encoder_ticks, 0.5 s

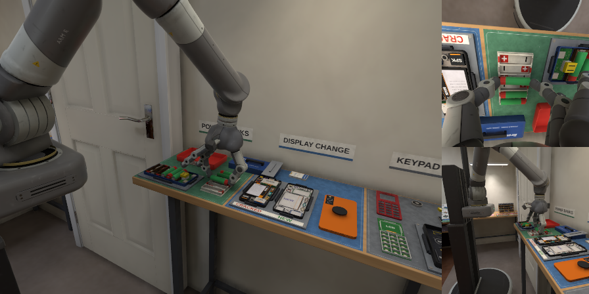R joints 64 35 37 108 -36 56 -131, 482 -267 38, -2 10 -99, -16 98 10, 59, tips 0 -43 175, 30 122 159, 0 40 178, -30 102 174. Torso joints 761. Base. Camera -101 -705 406, 75 56 -35, 61 -79 2
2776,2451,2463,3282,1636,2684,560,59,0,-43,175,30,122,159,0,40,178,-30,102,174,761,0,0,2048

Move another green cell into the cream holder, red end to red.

2742,2439,2437,3316,1608,2619,633,44,0,-26,173,30,123,159,0,13,171,-30,109,169,761,0,0,2048
